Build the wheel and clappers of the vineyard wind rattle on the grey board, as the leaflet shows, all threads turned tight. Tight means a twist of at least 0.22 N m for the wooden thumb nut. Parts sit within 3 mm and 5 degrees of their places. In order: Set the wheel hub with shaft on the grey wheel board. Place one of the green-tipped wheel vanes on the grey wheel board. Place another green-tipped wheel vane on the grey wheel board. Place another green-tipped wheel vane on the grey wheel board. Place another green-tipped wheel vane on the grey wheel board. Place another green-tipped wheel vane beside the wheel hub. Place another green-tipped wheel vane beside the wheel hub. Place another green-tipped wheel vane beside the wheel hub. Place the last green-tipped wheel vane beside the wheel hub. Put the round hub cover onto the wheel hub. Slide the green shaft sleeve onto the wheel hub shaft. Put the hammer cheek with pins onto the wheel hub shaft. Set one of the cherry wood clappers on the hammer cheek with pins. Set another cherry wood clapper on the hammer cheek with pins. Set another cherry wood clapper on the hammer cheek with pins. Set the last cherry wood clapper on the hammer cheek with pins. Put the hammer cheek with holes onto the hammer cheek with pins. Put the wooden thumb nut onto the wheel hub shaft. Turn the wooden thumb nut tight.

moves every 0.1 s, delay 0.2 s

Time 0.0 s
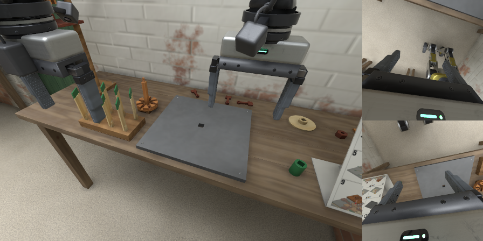C539 R529542319500600500406500534110e586499276 L450539314500600500594500466110e388490278

hold
R500497500 L500497500
R500490500e500491500 L500490500e500491500
R500483500e500482500 L500483500e500482500
R500480500e500479500 L500480500e500479500
R500483500e500481500 L500483500e500481500
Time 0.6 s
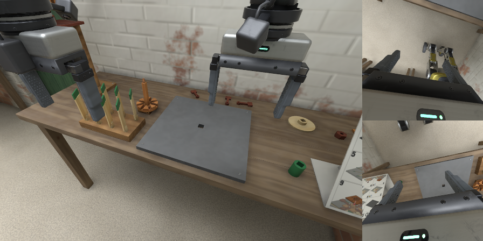C539 R529541319500600500406500534110e585500276 L450539314500600500594500466110e388491278

R500489500e500488500 L500489500e499487501
hold
hold
hold
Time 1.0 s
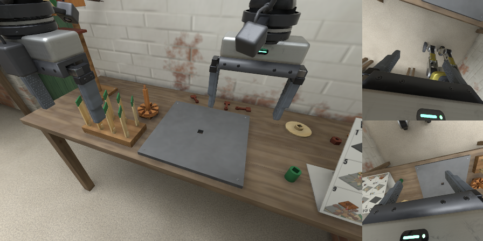C539 R529542319500600500406500534110e586499276 L450540314500600500594500466110e388490278

L500499500
hold
B500500502
B500500508
B500500518
